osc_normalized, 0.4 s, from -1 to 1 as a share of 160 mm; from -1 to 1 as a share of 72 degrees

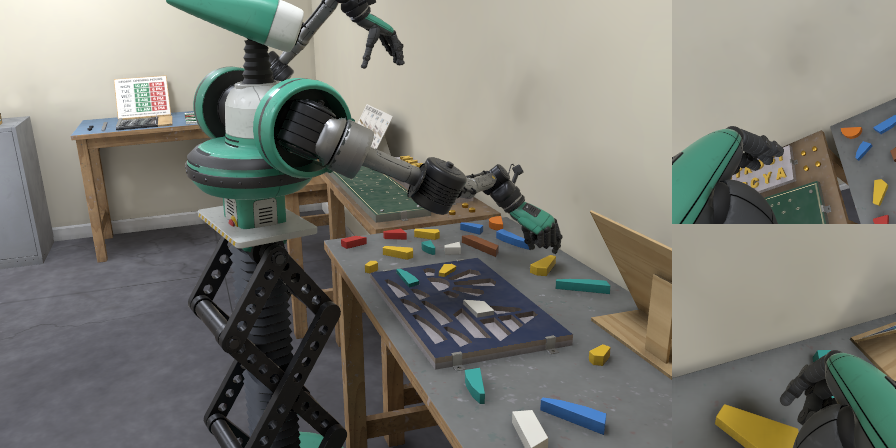R 652 -235 905, 27 9 -96, 39 -92 2, 28, tips 15 17 124, 15 76 125, 6 43 74, -10 40 66, -21 39 60. L 457 195 1358, 0 0 -100, -100 0 0, 96, tips 15 12 123, 21 -106 124, 4 -106 125, -13 -107 122, -28 -104 102. Base. Camera -534 -1378 1522, 44 84 -32, 88 -48 -5

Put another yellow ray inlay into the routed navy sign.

[0.021, 0.001, -0.072, 0.002, -0.002, -0.021, 0.43, 0.000, 0.000, 0.000, 0.000, 0.000, 0.000, 0.000, 0.000, 0.000, 0.000, 0.000, 0.000, 0.000, 0.000, 0.000, 0.000, 0.000, 0.000, 0.000, 0.000, 0.000, -1.00, 0.000, 0.000, 0.000, 0.000, 0.000, 0.000, 0.000, 0.000, 0.000, 0.000, 0.000, 0.000, 0.000, 0.000, 0.000, 0.000, 0.000, 0.000]
